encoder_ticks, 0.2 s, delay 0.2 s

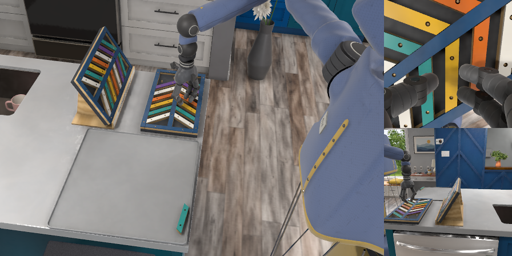R joints 107 74 -123 111 -73 -2 -106, 603 -560 992, -1 -1 -100, -62 -79 1, 24, tips 0 -23 176, 15 23 179, -15 23 178. Torso joints 844. Base. Camera 483 885 2149, 4 -74 -67, -99 -11 6
3261,2887,652,3316,1215,2022,844,24,0,-23,176,15,23,179,-15,23,178,844,0,0,2048

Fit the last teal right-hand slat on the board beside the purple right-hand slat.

3250,2817,657,3399,1224,2012,1105,24,0,-23,177,15,23,178,-15,23,178,844,0,0,2048
